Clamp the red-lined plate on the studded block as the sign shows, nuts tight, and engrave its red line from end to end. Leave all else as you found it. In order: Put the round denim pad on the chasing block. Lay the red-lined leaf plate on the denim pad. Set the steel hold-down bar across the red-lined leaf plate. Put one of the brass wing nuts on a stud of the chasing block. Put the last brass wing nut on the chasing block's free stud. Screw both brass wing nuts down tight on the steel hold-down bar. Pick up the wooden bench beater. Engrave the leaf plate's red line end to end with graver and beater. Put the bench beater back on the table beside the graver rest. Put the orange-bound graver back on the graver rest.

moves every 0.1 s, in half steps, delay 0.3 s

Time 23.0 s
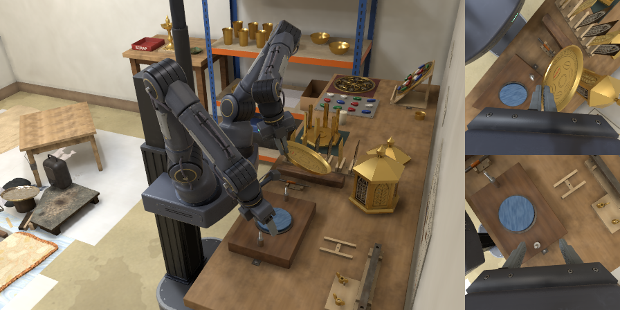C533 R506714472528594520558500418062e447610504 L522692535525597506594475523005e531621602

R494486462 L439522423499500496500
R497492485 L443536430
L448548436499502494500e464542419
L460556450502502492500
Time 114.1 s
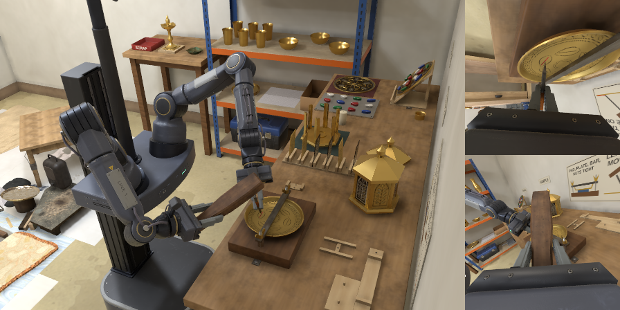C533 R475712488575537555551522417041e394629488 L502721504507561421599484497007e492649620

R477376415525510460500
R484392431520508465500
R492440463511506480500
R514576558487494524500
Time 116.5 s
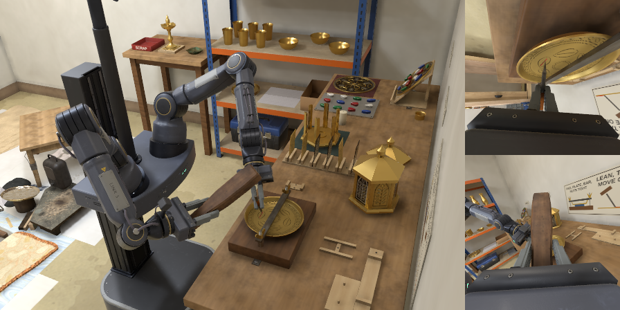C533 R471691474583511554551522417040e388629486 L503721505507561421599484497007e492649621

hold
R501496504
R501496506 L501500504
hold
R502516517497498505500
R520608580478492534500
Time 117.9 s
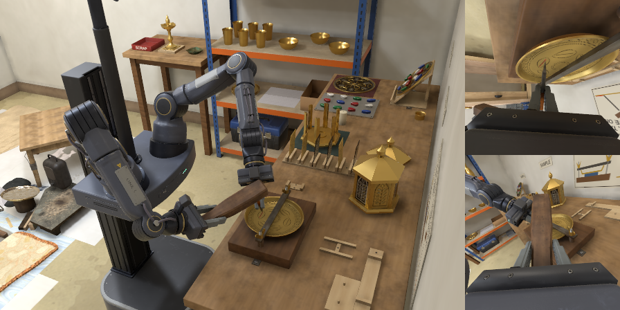C533 R473702482579526555551522417040e390628488 L503721505507561421599484497007e493649621

R530676627467486556500
R521642609472486545500
R497510514495496503500
R480416440514506474500 L497500503
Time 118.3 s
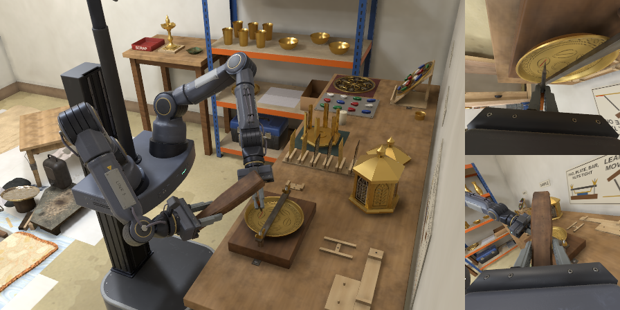C533 R475711488575536555550522417041e394629488 L503721505507561421599484497007e493649621

R477376415523510460500 L497500503
R482384424523510462500
R486420450516508475500
R509542535493498513500
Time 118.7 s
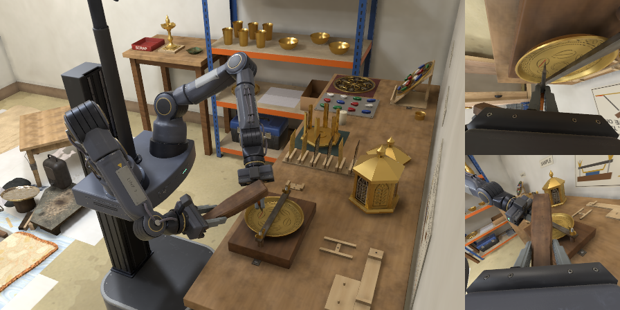C533 R473703483579526556551521417040e391628488 L503721506507561421599484497007e493649621

R529672623468486554500
R523648611471486547500
R500530529492496510500
R483422447513506476500
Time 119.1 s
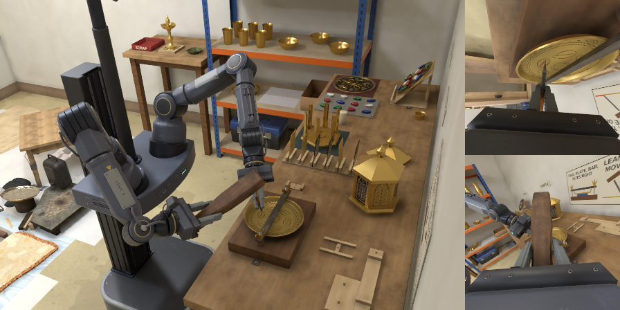C533 R474710487576534555550522417040e393629488 L503721506507561421599484497007e493649622

R479378418523510462500 L498500502
R482384424522508464500 L499500504
R487416446516506473500
R507530526494498507500
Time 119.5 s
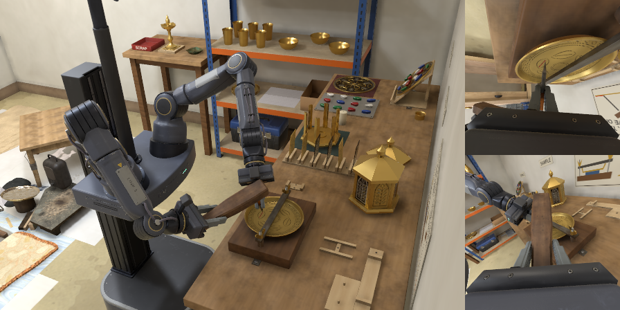C533 R473703483579527555551522417040e391628488 L503721506507561421599484497007e493649621

R528664619469488551500
R523660620471486551500
R501538535491494514500
R484430452511504480500 L498494500e505508503
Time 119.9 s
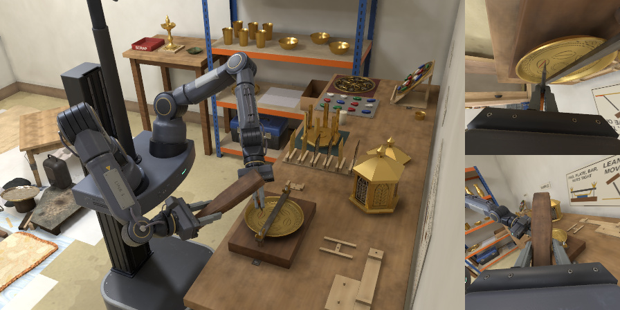C533 R474709487577533555551522417040e393629488 L503721506507561421599484497007e493650622

R479380418523510462500 L496488499e505506507
R480384420523510462500 L498484500
R484410441517508471500 L499490504498500500500
R491442465511506480500
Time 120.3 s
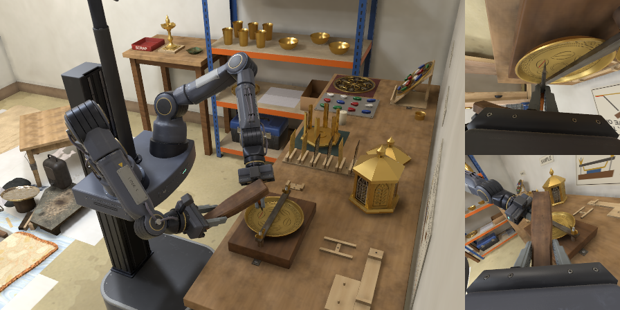C533 R473704484578527556551522417040e391628488 L504720506507561421599484497007e493650622

R496474489
hold
hold
R498498500 L498498500
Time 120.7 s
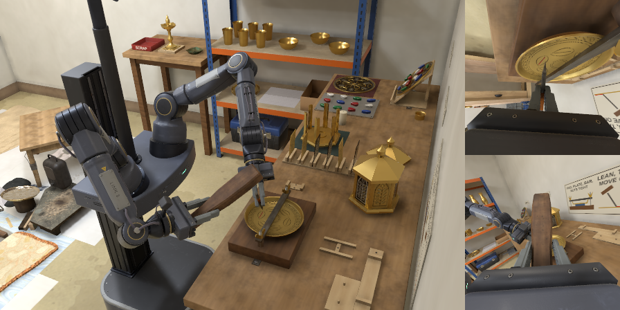C533 R471691475583511554551521417040e387629487 L504719506507561421599484497007e493650623

R490498481 L495500493
R481498465 L491502486
R484498472 L488502481
L488502481
L491506486
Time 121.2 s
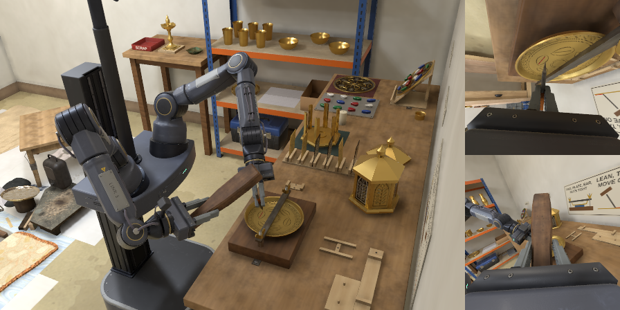C533 R470691472584511554551521417040e387630486 L503720505507561421599484497007e493650621

R499496504 L495508493
L498504498
R503514515497498505500
R520608580480490535500 L498500502
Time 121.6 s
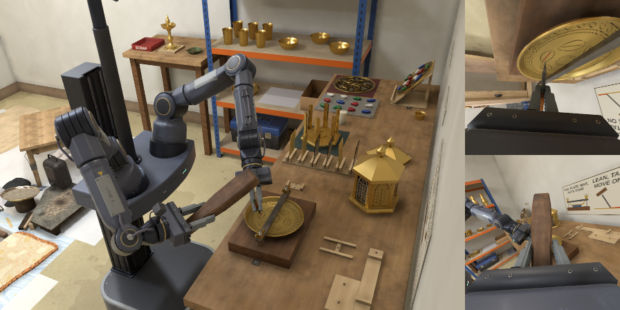C533 R468691470584511554551521417040e387631485 L501721501507561421599484497007e492649617

R531694640464484562500
R516630598
R493498505498498500500
R479406434517506471500 L498494502
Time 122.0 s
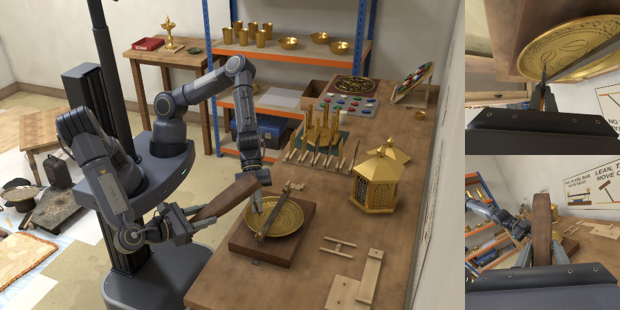C533 R471707480578530555551522417040e394630487 L501721500507561421599484497007e491649616

R479374416523510460500 L498486502
R481388426520510463500 L500486502
R485416446516508473500
R493456474509504486504
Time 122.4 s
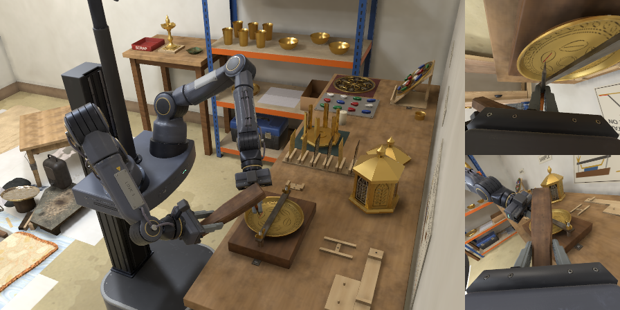C533 R470706479578530556551522417040e390630486 L501721500507561421599484497007e492649617

hold
R500494502
R499496504500500498500
hold
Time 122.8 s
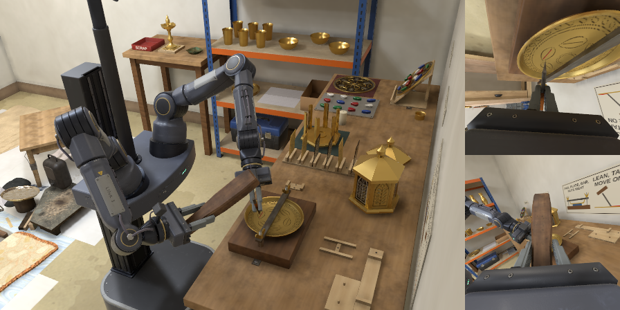C533 R468691469583511554551522417040e387631485 L501720500507561421599484497007e492649617

hold
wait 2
R506498518 L503500513
R514498532 L508504522
R512496529 L509508524
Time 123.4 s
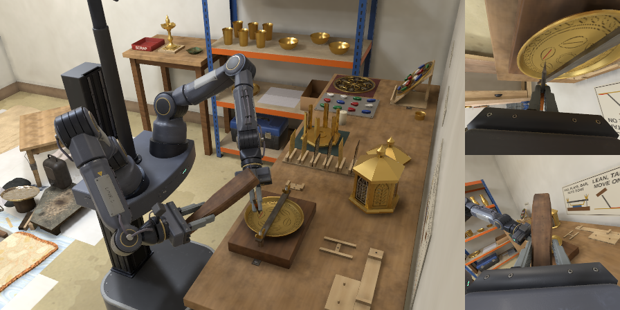C533 R468691469584511554551522417040e387631485 L501720500507561421599484497007e492649617

L506510518
hold
R501516515497498505500
R518608580480490535500 L499502504
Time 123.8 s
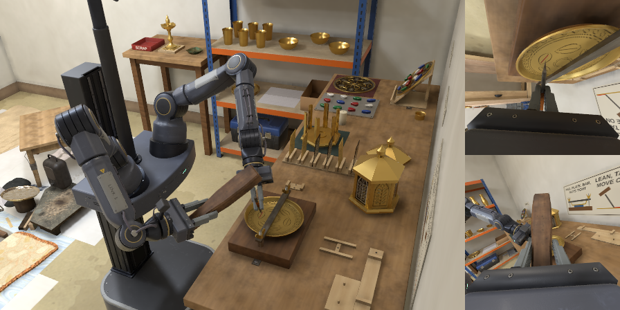C533 R470691474584511554551522417040e387629486 L503721504507561421599484497007e493650620

R531692640462484561500
R518630598473488541500
R495500505498498500500 L499500504
R480406432519508469500 L498494502
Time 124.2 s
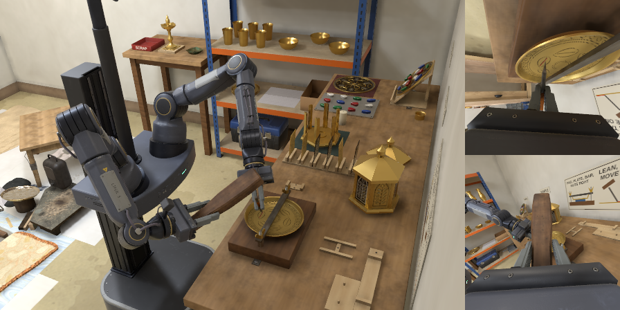C533 R473706484578529556551522417040e394629488 L503721504507561421599484497007e493650621

R478374413525512458500 L496488501
R480384422523510460500 L498486502
R485418448517506471500
R492454472510504484500
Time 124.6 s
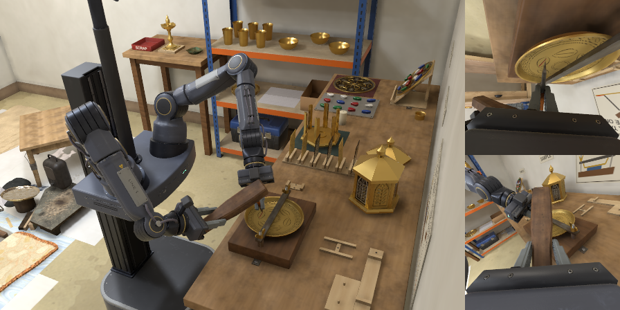C533 R472706483578528556551522417040e390629487 L503721504507561421599484497007e493650621

R497480493
hold
R499498504500500498500
hold
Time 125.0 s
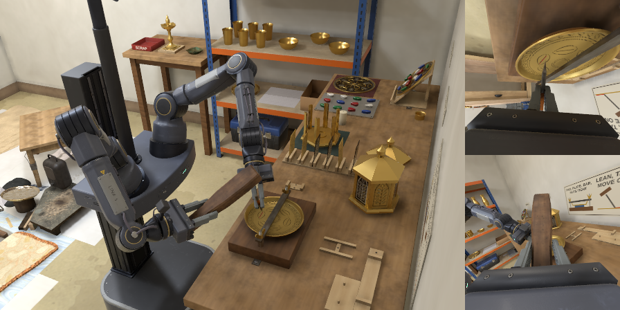C533 R470691473584509554551522417039e387630486 L503720504507561421599484497007e493650621

hold
L500482508500502498500
L502468519503504495500
L500466537508512481500
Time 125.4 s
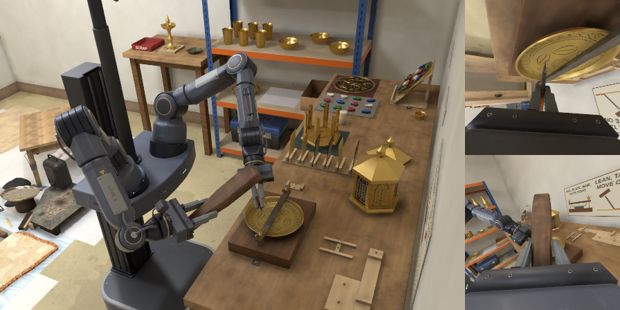C533 R470691473584508554551522417039e387630486 L503720504507561421599484497007e493650621

L495474550515524468500
L492480566519534457500
L493484578526540448500
L494486585529544443500
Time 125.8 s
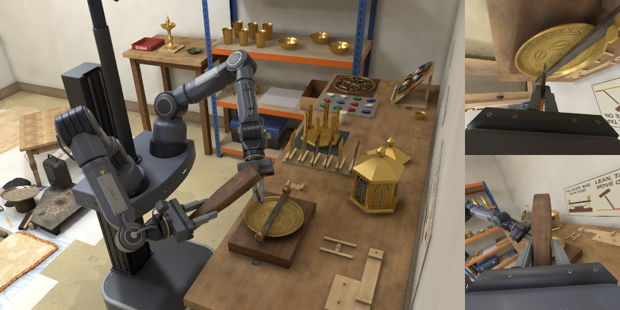C533 R470691473584509554551522417039e387630486 L503715509508563423596476490007e492646628

L499486590531548441500e482474553
L519492590535548442500e487484550
L542498591539546443500e486488544
L555502594544546446500
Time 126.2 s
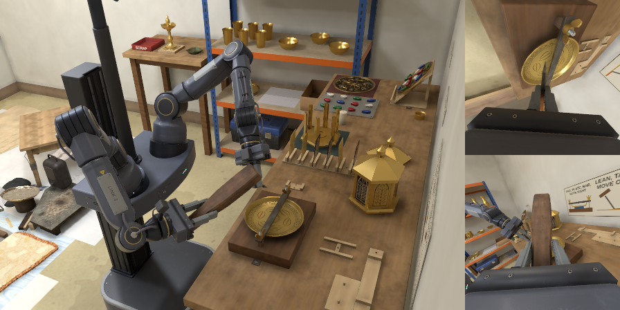C533 R470691473584509554551522417039e387630485 L502711525513574433573448456007e488640639

L562504593545546450500
L568518584547548455500
L574538573551552462500
L580562554553556475500
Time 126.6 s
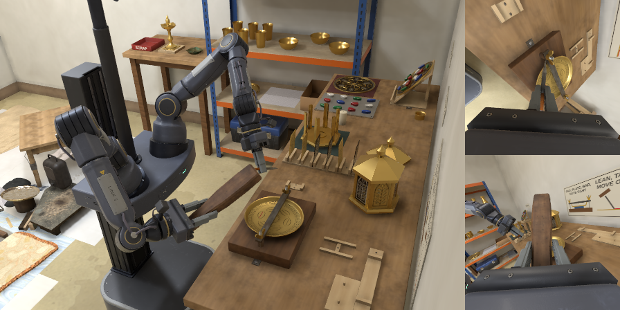C533 R470691473584509554551522417039e387630486 L511711544524584451530445422007e485638648

L583580541550558484500
R500496502 L579588533547554492500
L567582529538544494500e543570462
L543574519525530497500
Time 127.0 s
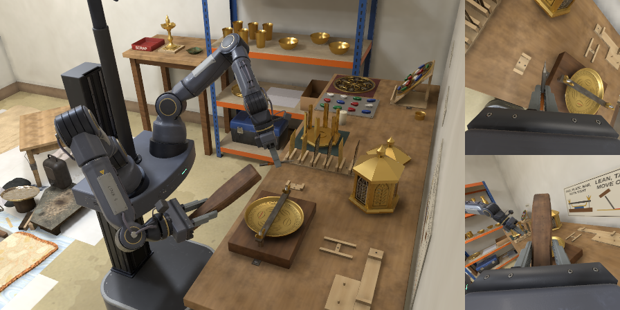C533 R470691473584509554551521417039e387630486 L527721558529591472485476404007e491645645

L520566511513514499500
L505548503
L500532500500502498515
L498514500
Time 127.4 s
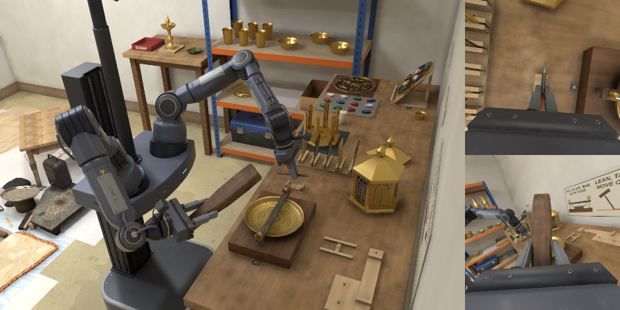C533 R470691473584509554551522417039e387630486 L539738563526596487459499409007e498657639

hold
hold
hold
hold
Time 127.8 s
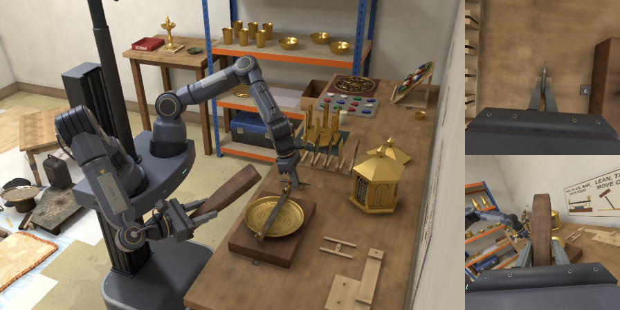C533 R470691473584509554551522417039e387630486 L539744563527596488457500410009e499659638

hold
hold
R510496512502502500500 L500480502
R522492523502506502500 L499456504500500500508
R537488539503510505500 L497428514500496500500
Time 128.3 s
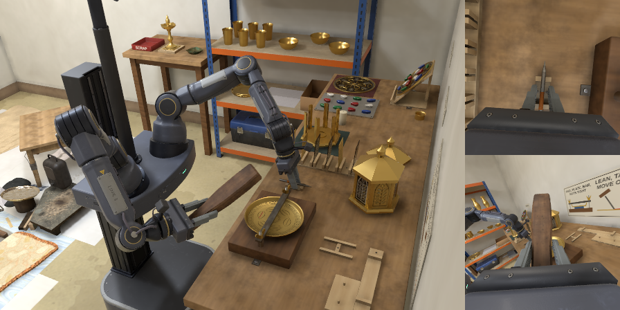C533 R470691473584509554551522417039e387630486 L539744563527596488457500410022e499659638

R549486549503514507500 L496408528498494498535e477454530
R562484564505516507500 L494398554499488494500e465442550
R572482573504518509500 L493398580500482492540e450432563
R575486580505518513500 L491406600500478490540e438428570
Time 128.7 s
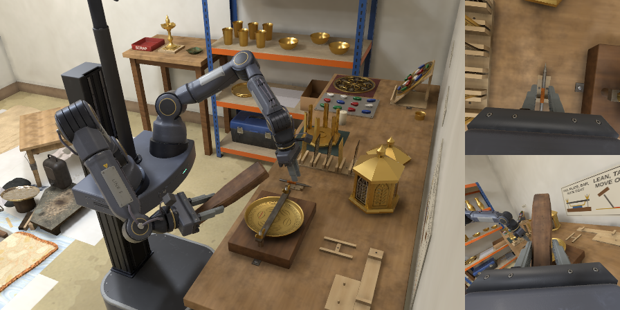C533 R477690480587511548544525414039e388626490 L539731565528595488459500409023e495652642

R572490583505518513500 L489420610500476490535
R569498589503516515500 L488436622498476489500
R561506589502514519500 L487456628498476489507
R558512590502512521500 L486472632498476489500
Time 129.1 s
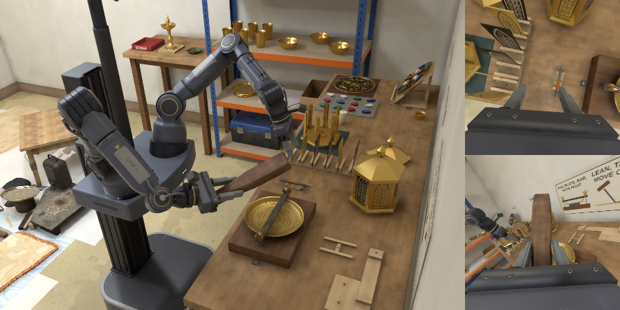C533 R493687496591518536530532410039e389621497 L537711585536593493474503404081e482636657

R557514594500510520500 L485484636498478489500
R557516594498510520500 L485490638499478487500
R557514594495510522500 L485492638499478487500
R555516594493510521500 L486492624498480489500
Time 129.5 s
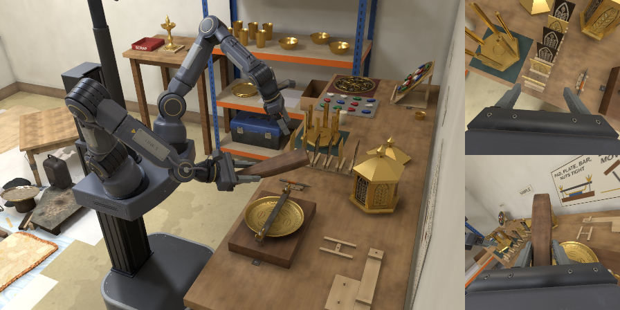C533 R506690515591532528516536408039e395619502 L534705612544590498490502400088e461624669

R556516592491510521500 L487492608498484491500
R556516592489512520500 L489492581497488493500
R555512588488512518500 L493492554499492496500
R557516586486514515500 L496492526500496498500
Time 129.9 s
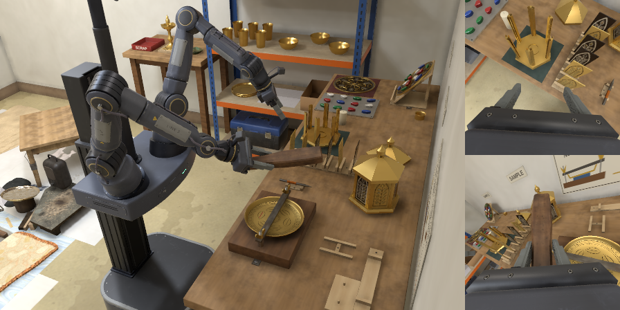C533 R518695535585548519502534406039e407617514 L531704638551586503505501400088e440615667

R558524584486516517500
R555538577486520517500 L498498502
R552554573484522519500
R548568562484522517500
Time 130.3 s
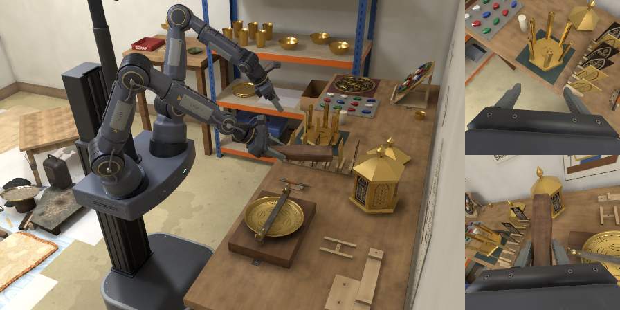C533 R529700553578562506488524404039e420617544 L531703645553585505509500400088e436612665

R547576557484522517500
R542578550484522517500
R537574545486518515500
R528568539492512510500
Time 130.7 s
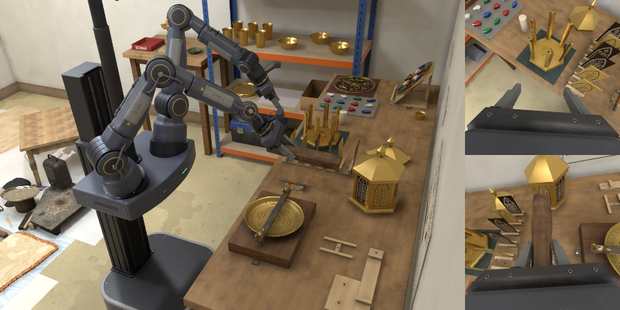C533 R540714567567573486469510405039e433632570 L531703645553585505509500400088e436612665

R517556524495506503500
R509550516498502500500
R504542511
R498534508
